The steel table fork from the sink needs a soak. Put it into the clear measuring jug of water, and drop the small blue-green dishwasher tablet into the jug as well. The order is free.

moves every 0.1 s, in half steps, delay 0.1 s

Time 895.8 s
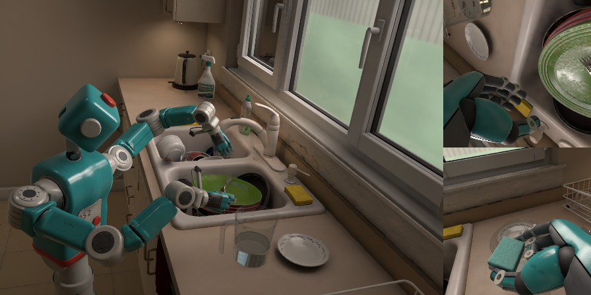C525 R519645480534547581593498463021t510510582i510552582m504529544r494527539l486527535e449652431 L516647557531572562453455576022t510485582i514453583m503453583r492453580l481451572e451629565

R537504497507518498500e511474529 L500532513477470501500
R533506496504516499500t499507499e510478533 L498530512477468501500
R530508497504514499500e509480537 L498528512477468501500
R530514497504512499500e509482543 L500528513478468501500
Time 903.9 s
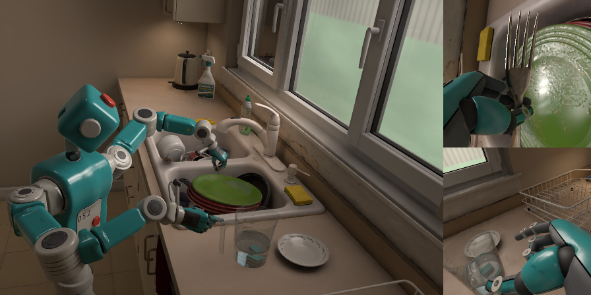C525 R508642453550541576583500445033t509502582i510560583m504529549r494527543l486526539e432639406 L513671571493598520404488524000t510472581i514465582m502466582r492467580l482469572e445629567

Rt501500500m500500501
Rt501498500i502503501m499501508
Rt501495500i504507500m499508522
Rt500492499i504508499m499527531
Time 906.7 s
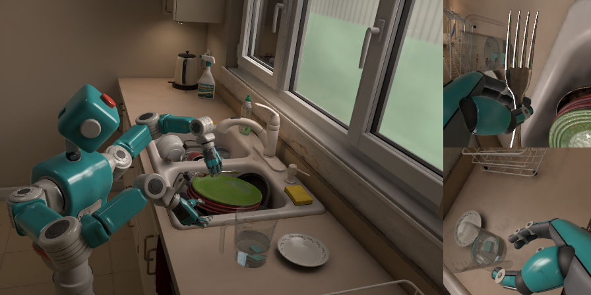C525 R504638453561532572544562435030t510511582i515550583m504551583r494527543l486526539e435634409 L508657536528592529476478595000t510472581i514465582m502466582r492467580l482469572e451632566

R491496501517512518500 L489482458508538496500
R492494499518514516500 L489482456509538499500
R491494497518514516500 L489482456509538499500
R491496497515512518500 L490484459507538498500
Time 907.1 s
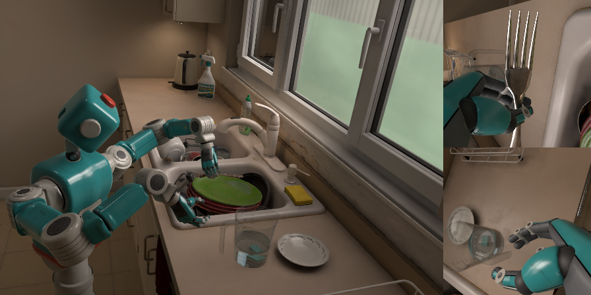C525 R503638453564532570529575440030t510511582i515550583m504551583r494527543l486526539e436633410 L507653526537589525503472596000t510472581i514465582m502466582r492467580l482469572e459637563

R490496499515512518500 L489484458507538498500e559534456
R489494501518514516500 L489482458507538498500e550520458
R490494499518514516500 L489482456507538498500e543506459
R490494499517512518500 L489482456507540498500e538496460
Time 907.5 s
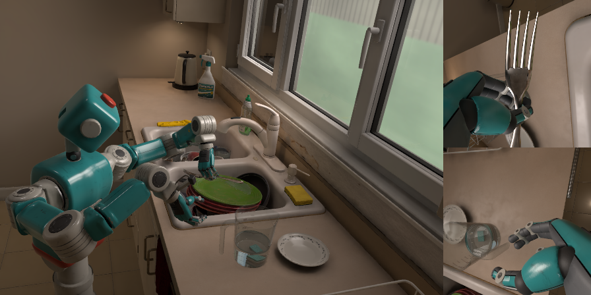C525 R501637452566531568513584448030t510511582i515550583m504551583r494527543l486526539e436631411 L506650518544588518528467590000t510472581i514465582m502466582r492467580l482469572e470644555

R490496499517512518500 L491482457507540498500e533488463
R492496499516514516500 L490484459507538498500e528484465
R492494499516514516500 L489484458507538498500e526482466
R490494499517514518500e503498505 L489482458507538498500e522478465
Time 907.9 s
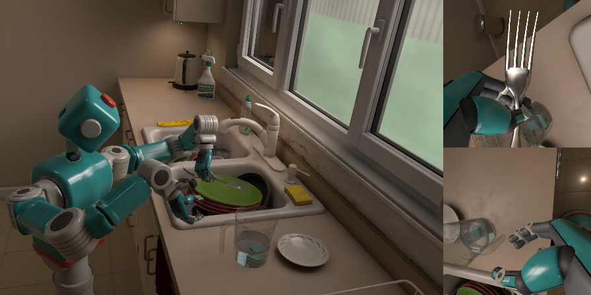C525 R500636452569532565498591458030t510511582i515550583m504551583r494527543l486526539e437630412 L505647509549587510552462577000t510472581i514465582m502466582r492466580l482469572e476642548

R490494499517512518500e504494508 L491482457507538498500e520474465
R490496499517512518500 L491482457507538498500e519472462
R490496499516514516500 L491482457507538498500e517474461
R490494499516514516500 L490482459507538498500e515472461
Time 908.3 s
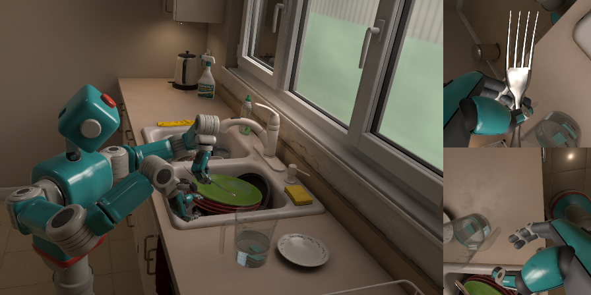C525 R499635452571533563482594470030t510511582i515550583m504551583r494527543l486526539e437629413 L504643500551586500570458558000t510472581i514465582m502466582r492466580l482469572e480637542

R490494499517512518500 L490482459508538496500e509468465
R492494499517512518500 L490482459508538496500e509464461
R492496499516512516500 L491482457507538498500e507468458
R490496499515512513500 L490484459507538498500e506468458
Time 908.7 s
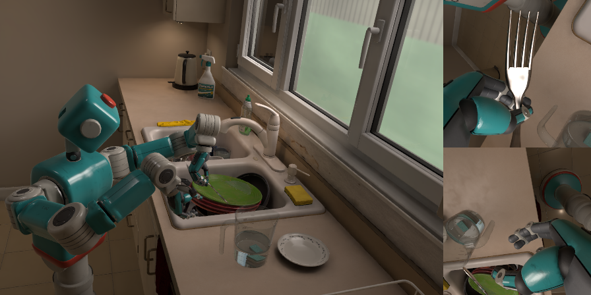C525 R498634452572535560468593484030t510511582i515550583m504551583r494527543l486526539e438628414 L502640491552585491582454534000t510472581i514465582m502466582r492466580l482469572e482631535

R490496499513510513500 L490484461507536498500e504472457
R492496499511508512500 L490486465507532498500e500472462
R494496500510508509500 L493488470504528499500e500474462
R494496500510508509500 L494488475504522499500e499480466
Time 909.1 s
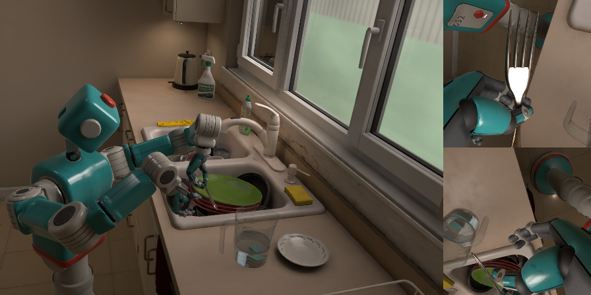C525 R497633451573536558458591496030t510511582i515550583m504551583r494527543l486526539e438628415 L501637482549585482587452509000t510472581i514465582m502466582r492466580l482469572e482624527

R494498500508506509500 L492490479503518499500e499484472
L494494487503512499500
hold
hold
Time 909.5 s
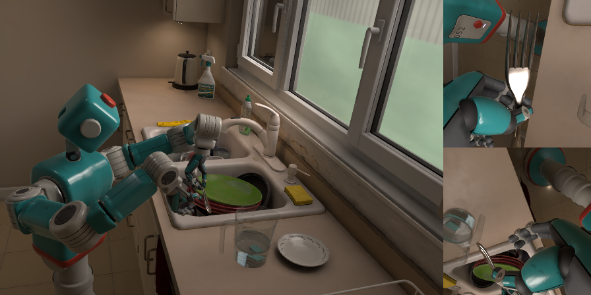C525 R497633451574538556453588502030t510511582i515550583m504551583r494527543l486526539e438628415 L501635478547586478587451496000t510472581i514465582m502466582r492466580l482469572e482621522

hold
hold
hold
L497500501
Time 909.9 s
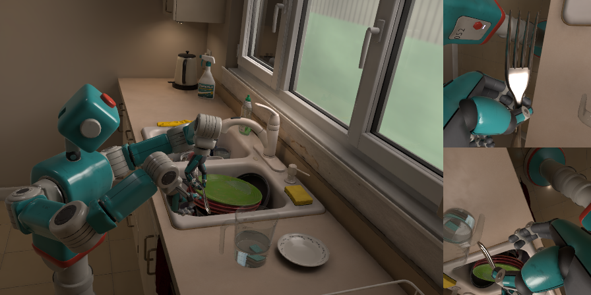C525 R497633451573538556453588502030t510511582i515550583m504551583r494527543l486526539e438628415 L501635478547586478587451496000t510472581i514465582m502466582r492466580l482469572e482621522

hold
hold
hold
R511508512501500504500t500505500i500495500m500495500
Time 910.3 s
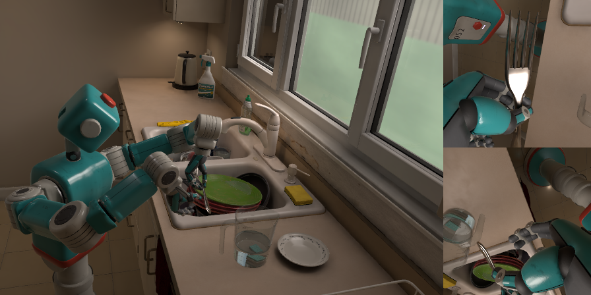C525 R497633451573538556453588502030t510511582i515550583m504551583r494527543l486526539e438628415 L501635478547586478587451496000t510472581i514465582m502466582r492466580l482469572e482621522

R525518525503500511500
R532524532502500513500t500505500m500495500
R529522528501498511500t500504499i500498499m500498499
R515512518500498506500t501511497i500494498m500495498r500500499l500500499
